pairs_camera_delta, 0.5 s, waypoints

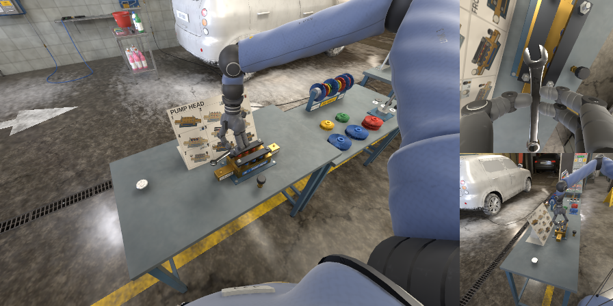R 10 -12 769, 0 81 59, 73 40 -55, 10, tips 0 -18 159, 15 14 161, -15 14 161. Base. Head -15 46. Camera 697, 0 -69 -72

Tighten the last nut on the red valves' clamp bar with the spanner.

position x=-23 y=+37 z=-20 rotation rx=-1.6 ry=-12.3 rz=-12.9 grip=-10 thumb thumb_x=+0 thumb_y=+9 thumb_z=-6 index index_x=+0 index_y=-9 index_z=-5 middle middle_x=+0 middle_y=-11 middle_z=-6 | base forward=+0 left=+0 turn_left=+0.0
